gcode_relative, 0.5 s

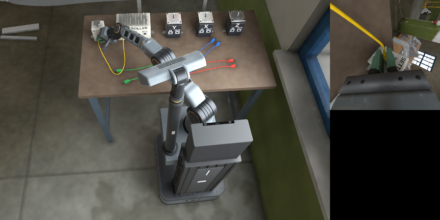R 606 509 907, 30 74 -60, 2 63 78, 12. Base. Camera -526 281 2163, 45 -7 -89, -11 -99 3

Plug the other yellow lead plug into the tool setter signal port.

G91 G1 X-3.8 Y1.0 Z0.3 A0.0 B0.0 C0.0 S0.2
M100 (base) 0.1 0.0 0.0
